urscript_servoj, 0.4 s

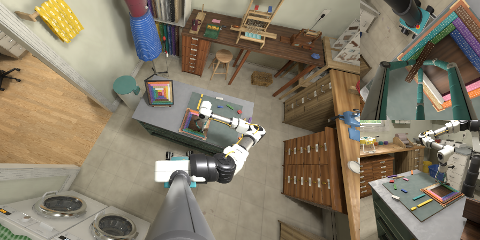R joints 51 53 -76 122 77 -94 67, 363 -206 70, -30 0 -95, 95 0 -30, 21, tips 0 -19 199, 13 9 198, -13 9 199. Torso joints 486. Base. Camera 33 -10 1165, 36 0 -93, -1 -100 0
servoj([0.8965, 0.9276, -1.3277, 2.1357, 1.3490, -1.6405, 1.1743])
rq_move(225)
set_thumb([0.000, -0.019, 0.199])
set_index([0.013, 0.009, 0.198])
set_middle([-0.013, 0.009, 0.199])
set_torso([0.486])
set_base([0.000, 0.000, 0.0000])

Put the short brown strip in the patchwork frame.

servoj([0.8662, 0.8461, -1.2780, 2.0012, 1.4275, -1.5821, 1.4305])
rq_move(247)
set_thumb([0.000, -0.011, 0.197])
set_index([0.013, 0.003, 0.197])
set_middle([-0.012, 0.004, 0.198])
set_base([0.000, 0.000, 0.0003])
